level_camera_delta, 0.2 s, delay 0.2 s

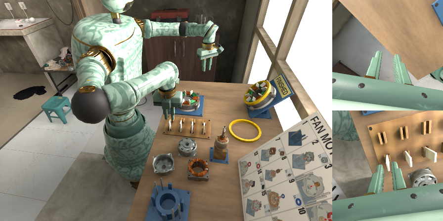R -22 513 569, 0 100 1, 98 0 -20, 17. L 200 492 947, 0 100 0, -92 0 -38, 24. Base. Camera 593, -5 64 76, 100 7 0

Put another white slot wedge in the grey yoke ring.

R499508495499501501500 L500500500 B500500500
